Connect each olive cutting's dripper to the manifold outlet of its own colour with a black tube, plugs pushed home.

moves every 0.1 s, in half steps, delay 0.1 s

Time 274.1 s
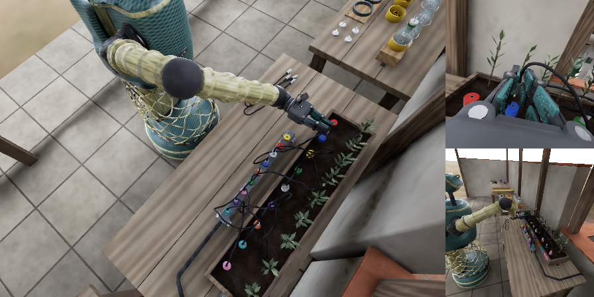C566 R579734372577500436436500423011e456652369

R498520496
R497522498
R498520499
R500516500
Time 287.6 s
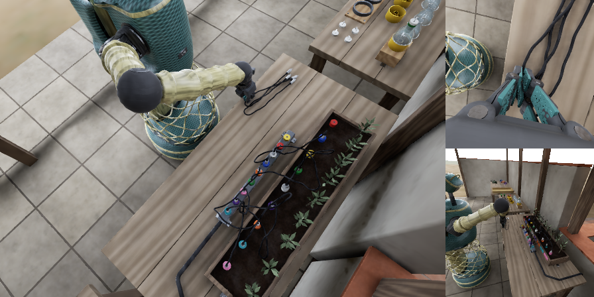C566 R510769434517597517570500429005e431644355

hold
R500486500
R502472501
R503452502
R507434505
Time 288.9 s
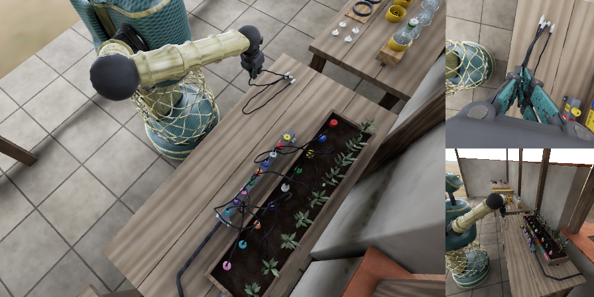C566 R517725439517597517570500429005e418630359

R523404519e495474521
R523404516e495476521
R523406516e496476522
R522406518e498476523
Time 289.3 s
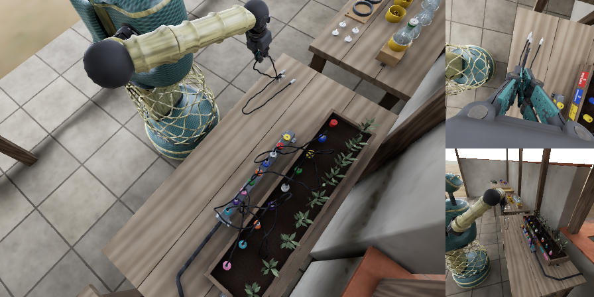C566 R521704443517597517570500429005e417624364

R517414514e499478522
R513424509e497480518
R510436507
R508450506
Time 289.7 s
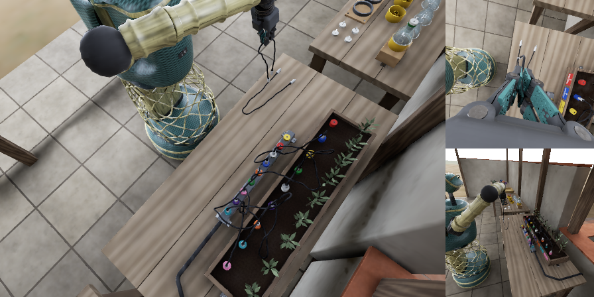C566 R525686446517597517570500429005e416620368

R505464503
R503472502
R502480501
R500490500
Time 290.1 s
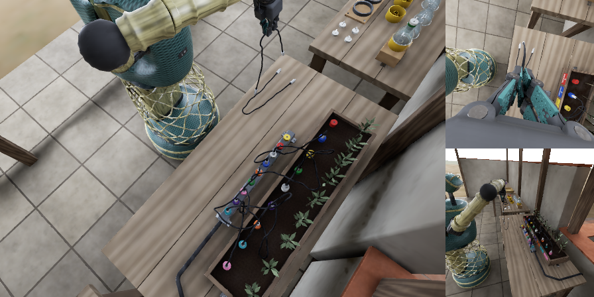C566 R526678446517597517570500429005e416618370

R499496502
hold
hold
hold
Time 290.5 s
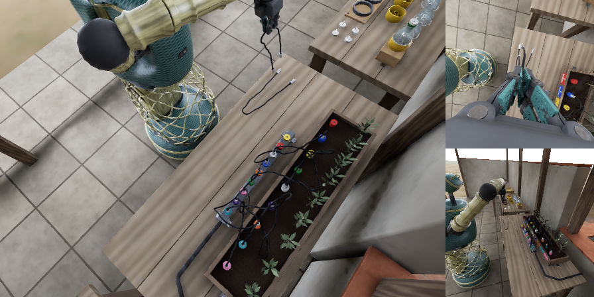C566 R526678447517597517570500429005e416618370

hold
hold
R500500500
hold
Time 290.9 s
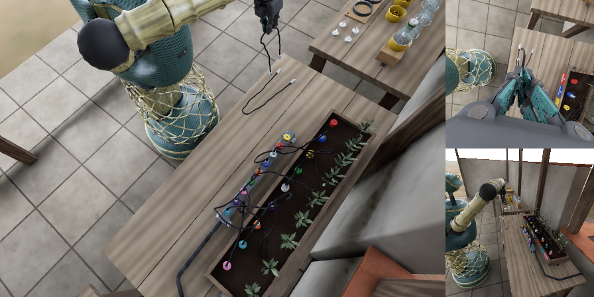C566 R526678447517597517570500429005e416618370

hold
hold
hold
hold
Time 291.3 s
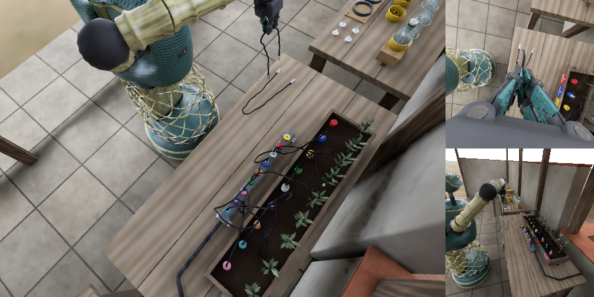C566 R526678446517597517570500429005e416618370

hold
hold
hold
hold
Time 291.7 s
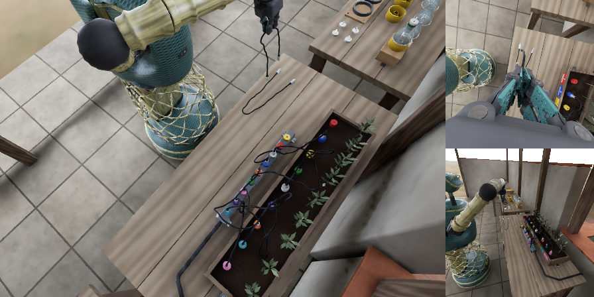C566 R526678446517597517570500429005e416618370

hold
hold
hold
hold
